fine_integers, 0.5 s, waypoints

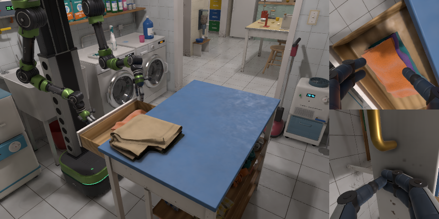R 373 -168 763, 82 0 -57, 57 0 82, 0, tips 0 -4 143, 12 4 145, -12 3 145. L 536 105 918, 0 -1 -100, 81 -59 0, 63, tips 0 41 146, 12 -39 147, -12 -39 147. Base. Camera 1483 -950 1638, -50 70 -51, 82 57 -3
37275,-16755,76274,16427,16364,8584,0,0,-416,14316,1152,357,14522,-1152,344,14507,53633,10456,91754,27913,14279,-68,6255,0,4053,14571,1151,-3892,14691,-1152,-3932,14659,0,0,0

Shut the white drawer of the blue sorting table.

57738,-16883,75709,14251,14155,10535,0,0,-590,14350,1152,528,14601,-1151,529,14592,53675,10469,91726,27913,14279,-80,6273,0,4013,14572,1152,-3893,14693,-1151,-3896,14662,20,12,2
